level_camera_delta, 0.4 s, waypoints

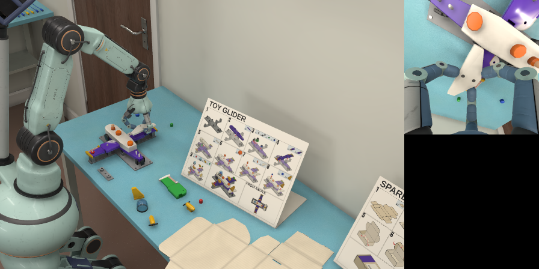R -229 1221 1779, 1 100 0, -60 0 80, 40, tips 0 -31 133, 23 13 132, -23 13 132. Base. Camera 1300, 0 57 82, 100 0 0

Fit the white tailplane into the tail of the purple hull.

R491504401499501501485t500504498i497497498m504496498 B500500500
